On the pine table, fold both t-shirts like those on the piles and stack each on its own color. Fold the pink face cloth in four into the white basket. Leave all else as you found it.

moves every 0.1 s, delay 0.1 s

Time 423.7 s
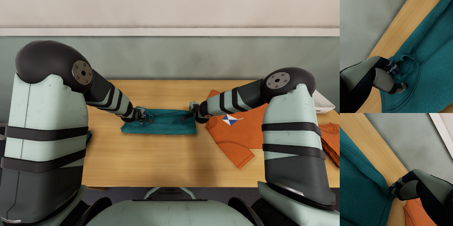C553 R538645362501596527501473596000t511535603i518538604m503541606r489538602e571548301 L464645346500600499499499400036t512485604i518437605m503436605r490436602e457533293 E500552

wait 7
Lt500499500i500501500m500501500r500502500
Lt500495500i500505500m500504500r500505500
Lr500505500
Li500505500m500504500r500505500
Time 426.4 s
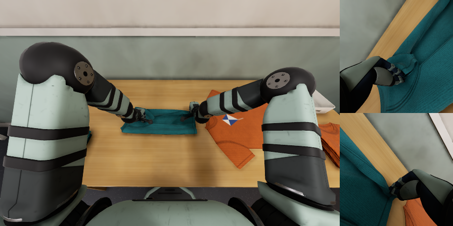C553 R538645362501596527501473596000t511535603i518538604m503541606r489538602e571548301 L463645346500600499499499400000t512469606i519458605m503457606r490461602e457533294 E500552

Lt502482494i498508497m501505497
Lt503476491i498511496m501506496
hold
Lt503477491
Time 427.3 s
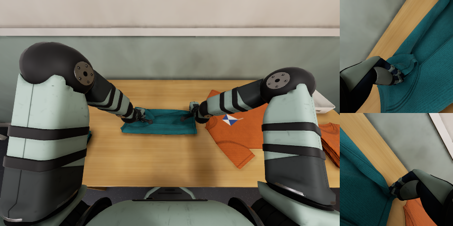C553 R538645362501596527501473596000t511535603i518538604m503541606r489538602e571548301 L463645346500600499499499400000t510467605i516460605m502457606r489462602e457533294 E500552

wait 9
L500499497
L499499496
L499498493
L498498490501500500500t505477492i500510496
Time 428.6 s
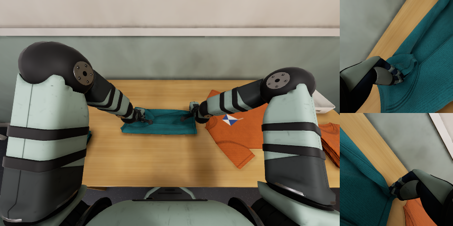C553 R538645362501596527501473596000t511535603i518538604m503541606r489538602e571548301 L463645346500600500499500400000t510467605i516460605m502457606r489462602e457532293 E500552

L498498488
L497498488
L497499488
L497500488
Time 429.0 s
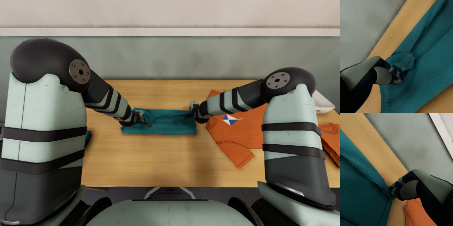C553 R538645362501596527501473596000t511535603i518538604m503541606r489538602e571548301 L462644341500600500499500400000t509466605i514459605m502456607r489462602e456531292 E500552

L498501489
L498500490
L498500492
L498500494
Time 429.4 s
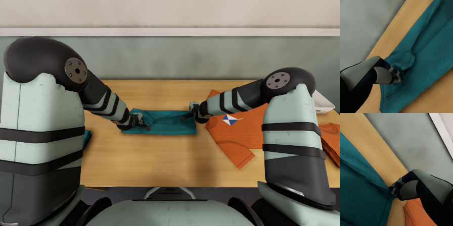C553 R538645362501596527501473596000t511535603i518538604m503541606r489538602e571548301 L461645337500600500499500400000t509466605i515459605m502456607r489462602e456530291 E500552

hold
hold
L500500499
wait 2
L499496499
L499492500499500500500
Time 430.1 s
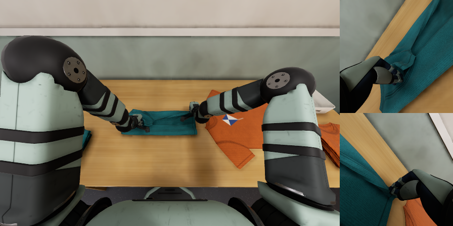C553 R538645362501596527501473596000t511535603i518538604m503541606r489538602e571548301 L461645336500600500499500400000t509466605i515459605m502456607r489462602e456530291 E500552

L498487500497500500500
L498484500497500501500
L498486500497500501500
L498491498497500500500
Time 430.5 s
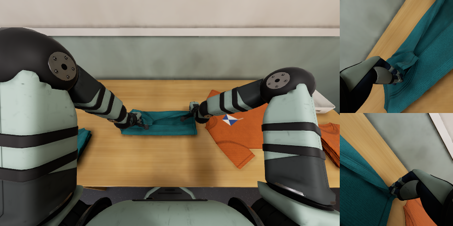C553 R538645362501596527501473596000t511535603i518538604m503541606r489538602e571548301 L461640336499600497499497400000t509466606i515459605m502456607r489462602e455525287 E500552

L497495491497500500500
L496498484498500500500
L497502483
L498504485499500500500
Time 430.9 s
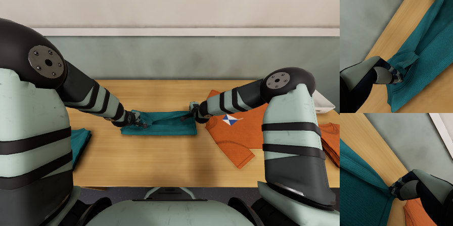C553 R538645362500596527501473596000t511535603i518538604m503541606r489538602e571548301 L459638332500600494499494400000t509466606i515459605m502456607r489462602e454523285 E500552

L499509488
L499512490
L500511493
L500508495
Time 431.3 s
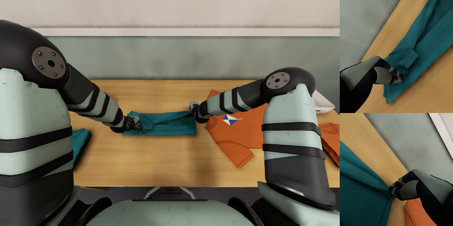C553 R538645362500596527501473596000t511535603i518538604m503541606r489538602e571548301 L459643328500600493499493400000t509466605i515459605m502456607r489462602e454526287 E500552

R500499499 L500504497
hold
hold
hold
hold
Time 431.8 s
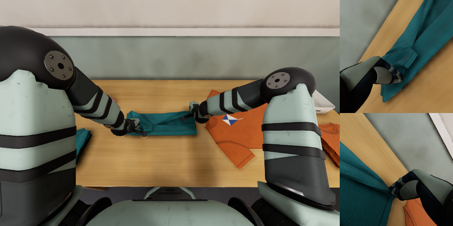C553 R537645362500596527501473596000t511535603i518538604m503541606r489538602e571548301 L459644327500600493499493400000t509466605i515459605m502456607r489462602e454527288 E500552

L500496501
L500491503
L500485506501500500500
L500482508
L500479511502499500500
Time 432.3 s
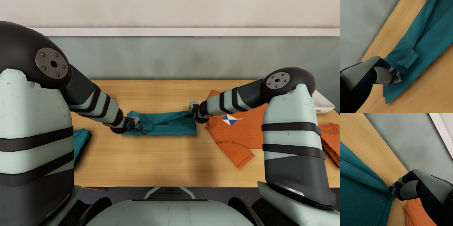C553 R537645362501596527501473596000t511535603i518538604m503541606r489538602e571548301 L459639330500600493499493400000t509466605i515459605m502456607r489462602e454523285 E500552

L500479514
L500480517501500500500
L500481518
L501482520501500500500
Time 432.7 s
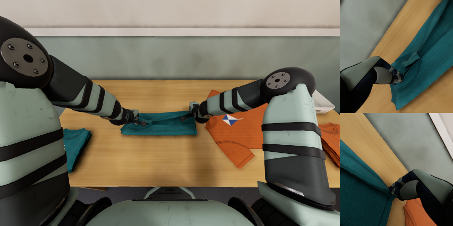C553 R538645362501596527501473596000t511535603i518538604m503541606r489538602e571548301 L459630337500600495500495400000t509466605i515459605m502456607r489462602e453520281 E500552

L501484521
L501486523501500500500
L501488523501500500500
L501490524502500500500
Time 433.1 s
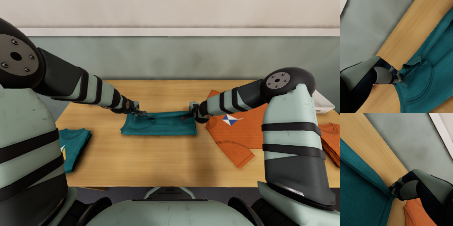C553 R538645362501596527501473596000t511535603i518538604m503541606r489538602e571548301 L460625345500600496500496400000t509466605i515459605m502456607r489462602e453520281 E500552

L501491524
L500492524502500500500
L500493524
L501495523502500500500
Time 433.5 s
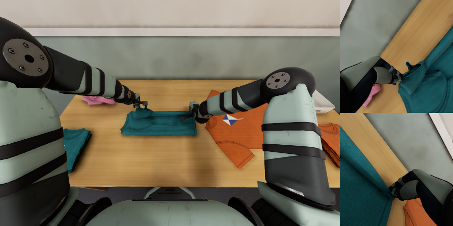C553 R538645362501596527501473596000t511535603i518538604m503541606r489538602e571548301 L460621357500600498500498400000t509466605i515459605m502456607r489462602e453522284 E500552

L501496522
L500498516
L500498511501500500500
hold
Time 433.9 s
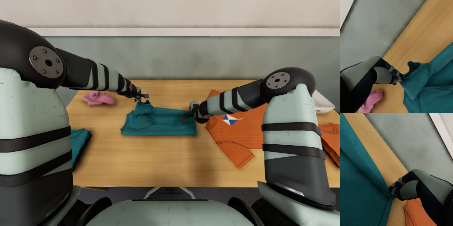C553 R538645362501596527501473596000t511535603i518538604m503541606r489538602e571548301 L460620365500600500500500400000t509466605i515459605m502456607r489462602e453525287 E500552

hold
hold
hold
hold
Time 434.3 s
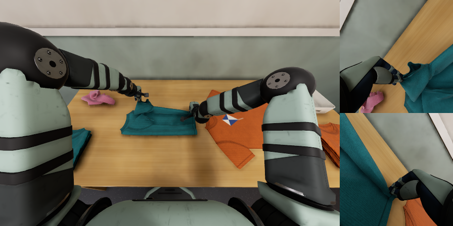C553 R538645362501596527501473596000t511535603i518538604m503541606r489538602e571548301 L460620365500600500500500400000t509466605i515459605m502456607r489462602e453525287 E500552

hold
L500500499
hold
L500499501
L500497503
L500495507
L500492512
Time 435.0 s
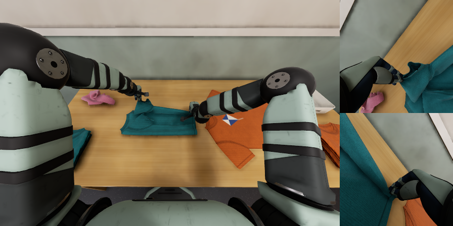C553 R538645362501596527501473596000t511535603i518538604m503541606r489538602e571548301 L460620367500600500500500400000t509466605i515459605m502456607r489462602e453526288 E500552

L500492516
L500492519
L500493520
L500496520
